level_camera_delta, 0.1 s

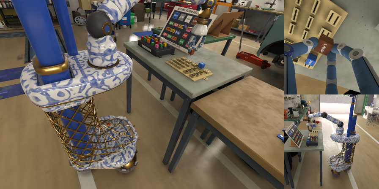R 352 309 861, 0 100 0, 85 0 53, 15, tips 0 -35 146, 5 2 146, -4 2 146. Base. Camera 1254, 4 63 77, 100 -7 0

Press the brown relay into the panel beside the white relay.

R483473527500500500516t500529488i468482469m531482469 B500500500
